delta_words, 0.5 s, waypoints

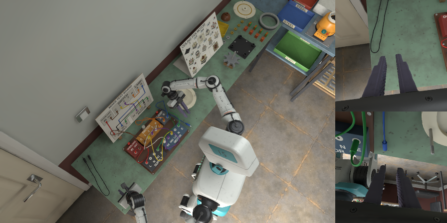R 212 1721 707, 57 71 -42, 59 0 80, 23. L -184 1613 191, -40 86 32, 63 0 78, 20. Base. Camera 1825, 4 92 39, 100 -5 0

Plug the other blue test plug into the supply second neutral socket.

R left 14 down 50 near 12 tipnear 1 tipright 1 L right 0 B500500500
